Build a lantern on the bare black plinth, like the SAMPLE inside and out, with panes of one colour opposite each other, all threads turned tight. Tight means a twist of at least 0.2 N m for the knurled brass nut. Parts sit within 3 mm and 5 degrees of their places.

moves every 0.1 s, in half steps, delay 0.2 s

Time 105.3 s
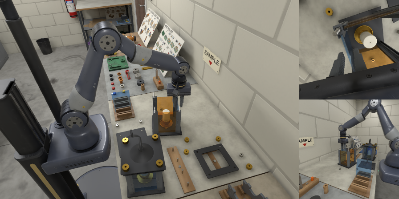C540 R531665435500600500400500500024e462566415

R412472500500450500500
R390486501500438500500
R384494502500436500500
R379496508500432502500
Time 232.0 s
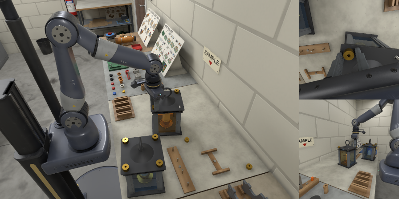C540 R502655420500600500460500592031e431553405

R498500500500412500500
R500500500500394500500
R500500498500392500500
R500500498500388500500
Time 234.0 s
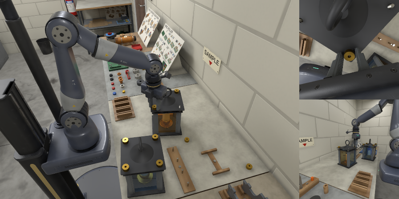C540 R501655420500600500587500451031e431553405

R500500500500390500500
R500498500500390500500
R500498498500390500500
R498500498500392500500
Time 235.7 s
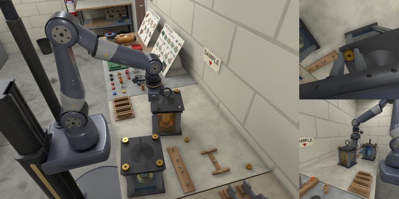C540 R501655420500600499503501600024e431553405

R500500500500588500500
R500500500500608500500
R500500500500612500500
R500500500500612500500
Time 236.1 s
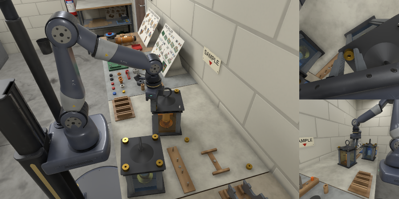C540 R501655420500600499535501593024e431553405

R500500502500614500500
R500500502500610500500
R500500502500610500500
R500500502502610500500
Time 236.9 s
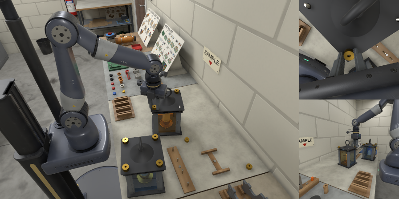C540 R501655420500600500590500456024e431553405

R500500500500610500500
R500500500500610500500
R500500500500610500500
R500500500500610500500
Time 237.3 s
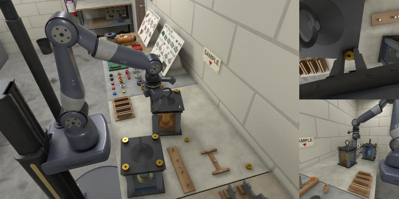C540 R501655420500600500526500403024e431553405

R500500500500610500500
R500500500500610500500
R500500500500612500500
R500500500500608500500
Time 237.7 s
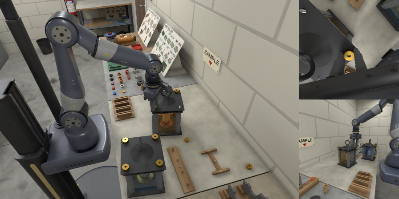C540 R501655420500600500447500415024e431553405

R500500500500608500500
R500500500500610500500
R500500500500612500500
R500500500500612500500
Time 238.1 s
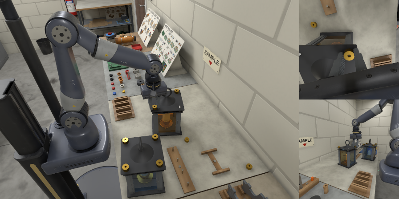C540 R501655420500600500402500483024e431553405

R500500500500610500500
R500500500500610500500
R500500500500602500500
R500500500500564500500
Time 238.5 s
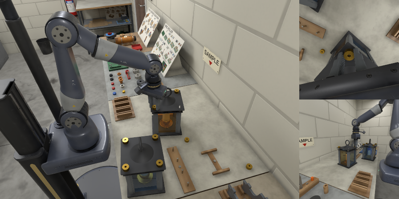C540 R501655420500600500421500561024e431553405

R500500500500524500500
hold
hold
R500500500500500500510
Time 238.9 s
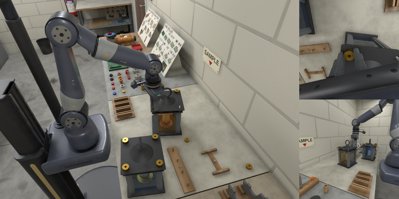C540 R501655420500600500460500592024e431553405

R500500500500500500507
hold
hold
R498500498500492500500
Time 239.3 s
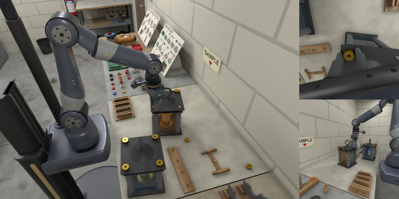C540 R501655420500600500460500592034e431553405

R498500498500452500500
R500498500500412500500
R500498500500396500500
R500500500500390500500
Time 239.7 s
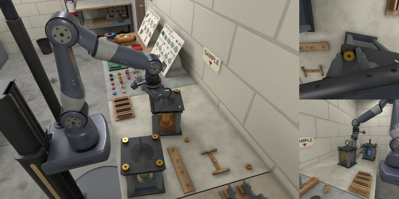C540 R501655420500600500446501584031e431553405

R498500498500392500500
R498500498500392500500
R500498498500390500500
R500500500500388500500
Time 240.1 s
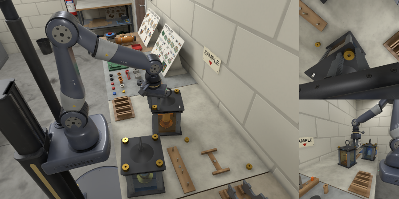C540 R501655420500600499402500520031e431553406

R500500500500392500500
R498500498500392500500
R498498498500390500500
R500498500500388500500
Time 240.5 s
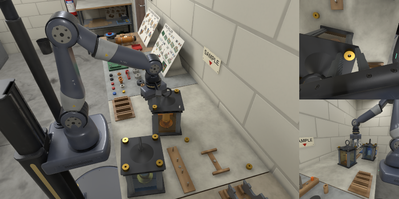C540 R501655420500600500419500441031e431553406

R500500500500390500500
R500500498500390500500
R500500498500388500500
R500500500500392500500
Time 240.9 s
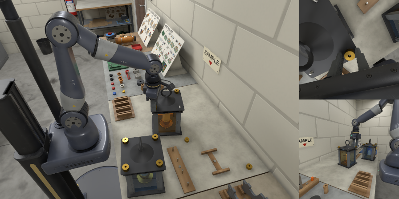C540 R501655420500600500488500401031e431553405

R498500500500392500500
R498498498500390500500
R500498498500390500500
R500500498500390500500
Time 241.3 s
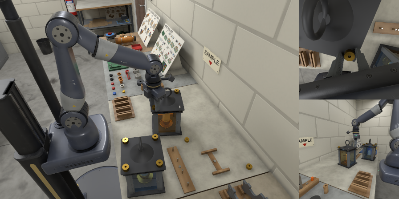C540 R501655420500600500566500425031e431553405

R500500500500392498500
R500500500500390498500
R498498500500390500500
R498500498500390500500
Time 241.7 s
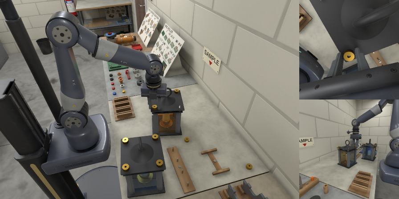C540 R502655420500600500600500498031e431553405

R500500498500390500500
R500498498500398500500
R500498500500436498500
hold
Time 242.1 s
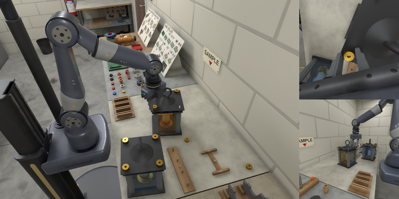C540 R501655420500600500569500572031e432553405

R498500498500498500500
hold
R500500500500500500469
hold
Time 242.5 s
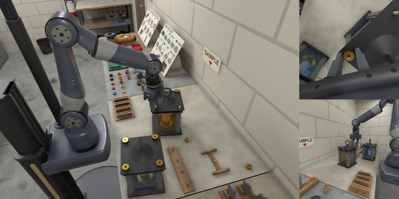C540 R501655420500600500546500589031e431553405

hold
hold
R500500500500508500500
R500500500500550500500
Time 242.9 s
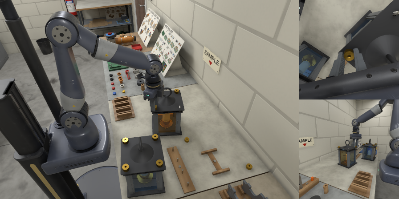C540 R501655420500600500546500589024e431553405

R500500500500594500500
R500500500500614500500
R500500500500618500500
R500500500500618500500
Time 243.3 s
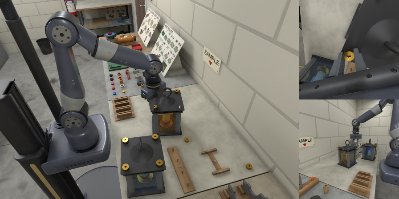C540 R501655420500600500582500558024e431553405

R500500500500616500500
R500500500500618500500
R500500500500618500500
R500500500500620500500
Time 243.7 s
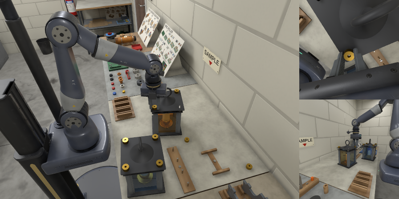C540 R501655420500600500596500474024e431553405

R500500500500618500500
R500500500500618500500
R500500500500616500500
R500500500500616500500
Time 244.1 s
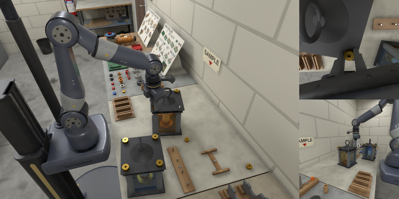C540 R501655420500600500538500408024e432553405

R500500500500618500500
R500500500500620500500
R500500500500620500500
R500500500500620500500
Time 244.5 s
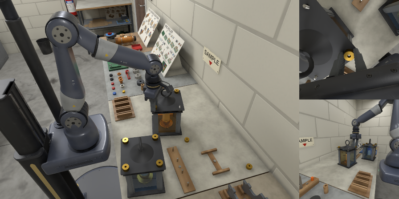C540 R501655420500600500453500412024e432553405

R500498500500620500500
R500498500500602500500
R500500500500580500500
R500500500500560500500
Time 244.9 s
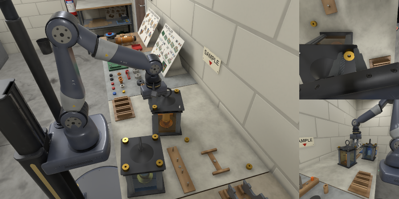C540 R501655420500600500402500479025e432553405

R500500500500546500500
R500500498500534500500
R500500498500528500500
R500500498500518500500
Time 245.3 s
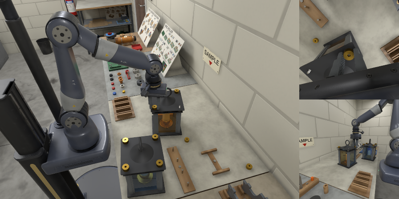C540 R501655420500600500402500520024e432553406

hold
hold
R500500500500502500517
hold
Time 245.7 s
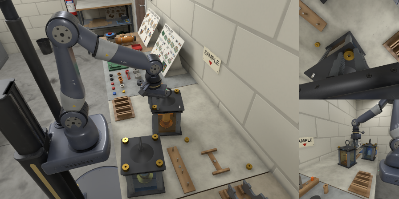C540 R501655420500600500404500530024e432553406

hold
hold
R498494498
R498474498
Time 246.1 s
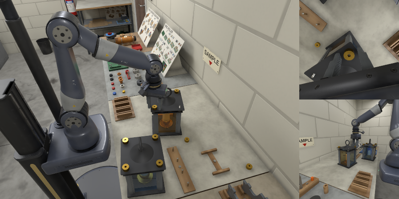C540 R501655420500600500405500530041e432553406

R502454498500494500500
R515460493498464500500
R527474488496432500500
R533488486496412500500
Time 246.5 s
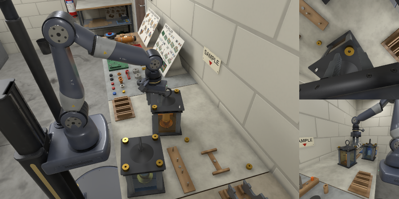C540 R502649420500600499403500526041e429553405

R535498484496406500500
R537502484494406498500
R537500486496406496500
R535500486496406496500
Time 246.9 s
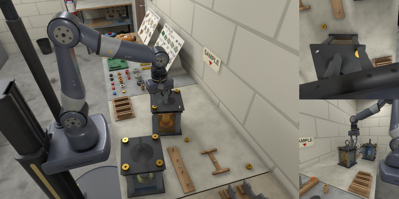C540 R509647417501600496408500461041e433554405

R537500486496404494500
R537502486496406494500
R537502486498404494500
R537500488498404494500
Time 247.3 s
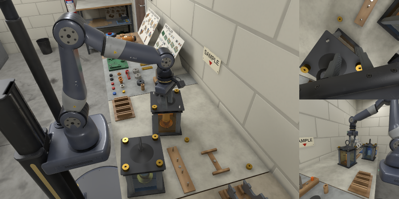C540 R517647414507600497456500410041e437554405

R537502488500404494500
R537504488500406494500
R535506488502406494500
R533510490502404494500
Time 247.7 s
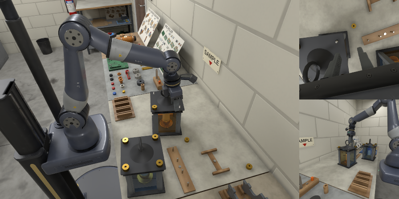C540 R526648412511599504526501403041e442556404

R533516490502404494500
R533520490504406496500
R531528488504406496500
R531548488506406496500
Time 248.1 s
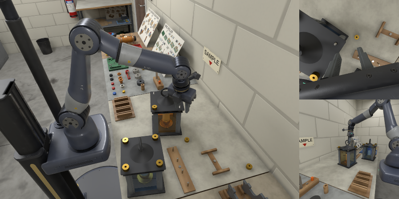C540 R533650410508599513583500444041e450559402

R529568490506410498500
R521592491504436500500
R508612495502466498500
R500618498500486498500
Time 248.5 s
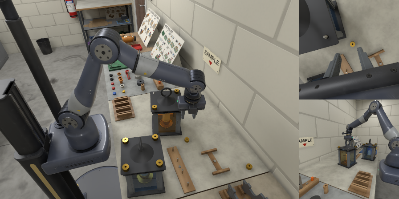C540 R540663408497598520600501508041e465567400

R498610500
R498586500
R498556500
R498528500
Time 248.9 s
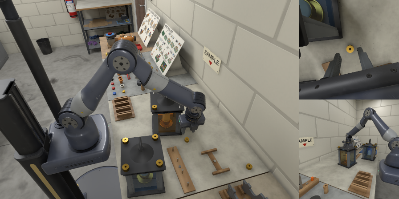C540 R541687407495598520598501518041e477577399

hold
hold
hold
hold
hold
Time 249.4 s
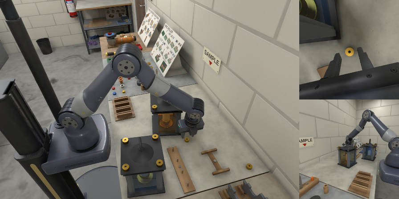C540 R541693408496598520598500518041e481580399

R496498498
hold
R498498500
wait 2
R498516500
R498532500
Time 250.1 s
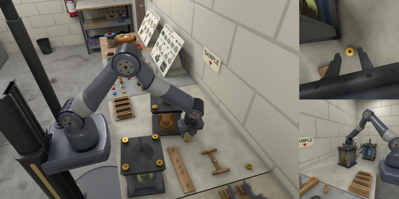C540 R541693407496598520598500518041e481580399

R498536500
R498530500
R498518500
hold
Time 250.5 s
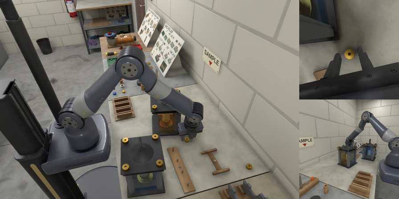C540 R541699408496598520598501518041e483583399

hold
R498498498500500500460
hold
hold
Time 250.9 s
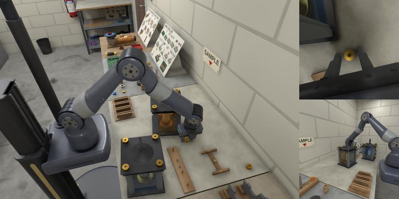C540 R541701408496598520598500518041e484584399

hold
hold
hold
R498496500500498500500
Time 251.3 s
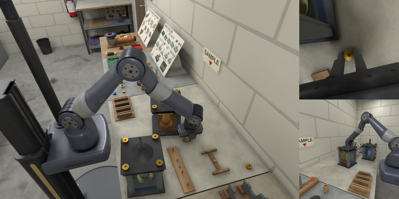C540 R541701407496598520598501518024e484584398

R498476500500492500500
R498450500500482500500
R498418500500472500500
R498396500500462500500
R496386498500458500500
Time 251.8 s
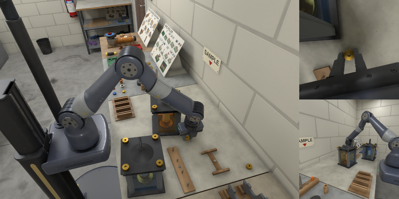C540 R541695407494598520597501525024e482582399

R496384498500458500500
R496382498500456500500
R494382502500454500500
R487394515500446502500
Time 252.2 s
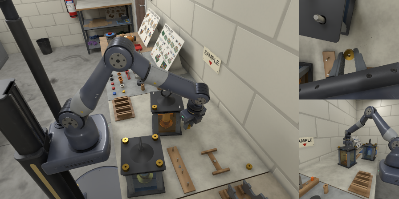C540 R540672407489598517585500552024e474574400

R476406532500436502500
R462438554500428500500
R456472563502428500500
R467504546500444502500
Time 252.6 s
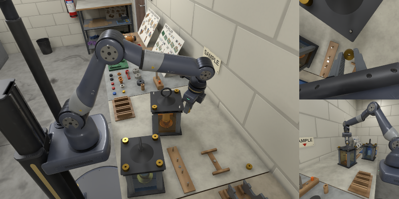C540 R537648411483598511557501582024e467568403

R485522519500468502500
R496520506502484500500
hold
hold
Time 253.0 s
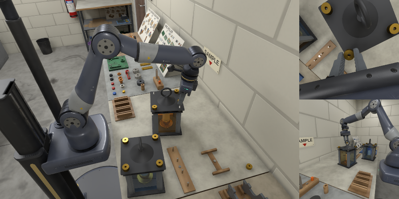C540 R531648420479598503519501598024e464566408

R498510498
R498524498
R498526500
R498518500
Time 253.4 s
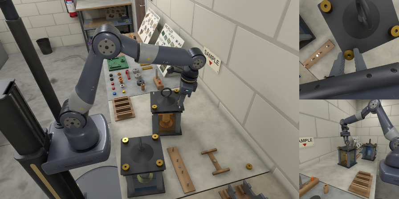C540 R531649420479598503517501599024e464567408

R498508500
R498502500
hold
hold
